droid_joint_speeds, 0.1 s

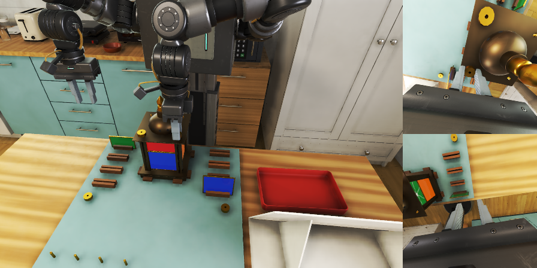R joints 126 33 -114 120 -72 24 164, 459 -233 242, 0 0 -100, 17 -99 0, 34. L joints 115 8 -110 98 -69 22 98, 505 61 196, 0 -1 -100, -99 -12 0, 24. Torso joints 780. Base. Camera 1005 224 610, -77 -14 -63, -19 98 1

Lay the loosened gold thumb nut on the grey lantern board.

[-0.01, -0.01, 0.00, -0.02, 0.00, 0.00, -0.01, 0.69, -0.15, 0.05, 0.22, -0.06, -0.25, -0.09, 1.93, 0.86, 0.000, 0.000, 0.000, 0.00]
